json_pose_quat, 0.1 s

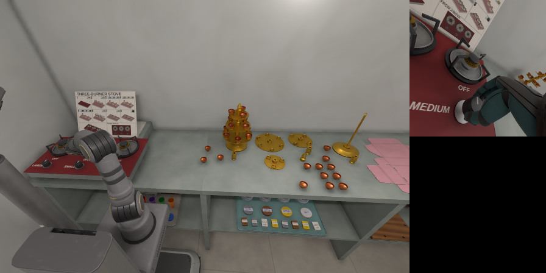R 348 248 986, 0 1 -100, 86 -51 0, 29, tips 12 17 105, 17 58 105, 3 59 105. Base. Camera -297 -354 1678, 78 10 -61, 9 -99 -4
{"arm": {"position": [0.348, 0.248, 0.986], "rotation": [0.004, -0.870, -0.493, -0.003], "gripper": 0.029, "thumb": [0.012, 0.017, 0.105], "index": [0.017, 0.058, 0.105], "middle": [0.003, 0.059, 0.105]}, "base": [0.000, 0.000, 0.000]}

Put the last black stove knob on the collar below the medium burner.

{"arm": {"position": [0.348, 0.246, 0.985], "gripper": 0.014, "thumb": [0.013, 0.036, 0.101], "index": [0.017, 0.046, 0.102], "middle": [0.004, 0.053, 0.103]}}
